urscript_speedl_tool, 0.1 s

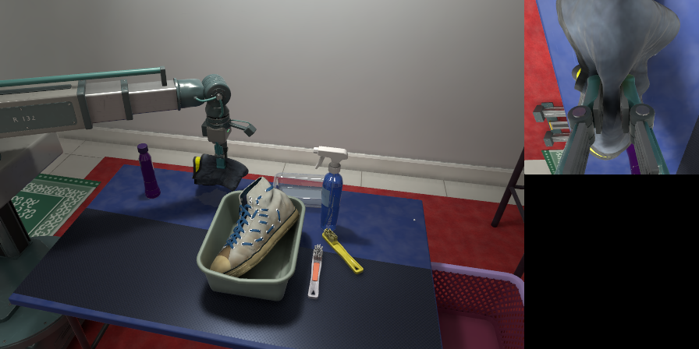R -131 687 1004, 0 100 0, -22 0 -98, 12. Camera 812, -1 59 81, 100 2 0

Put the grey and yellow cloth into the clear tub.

speedl(in_tool([0.217, -0.024, -0.061, 0.00, 0.01, -0.09]), a=5)
rq_move(237)
